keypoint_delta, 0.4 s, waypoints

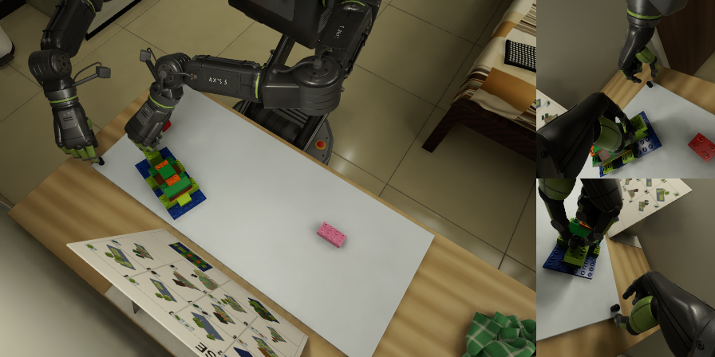R -410 816 495, 0 100 -1, 27 0 -96, 19, tips 15 23 124, 15 70 126, 6 44 74, -10 40 66, -22 39 60. L -263 782 497, 0 100 -1, 78 0 63, 4, tips 16 -32 124, 16 -57 125, 7 -45 63, -10 -42 56, -22 -41 51. Base. Camera 877, 3 89 46, 100 -3 0

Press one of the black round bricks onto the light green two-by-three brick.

R500500500501499495498499504t500500500i500500500m500500500r500500500l500500500 L497501499498499496505499502t501487496i502513495m500501501r499499500l500500500 B500500500
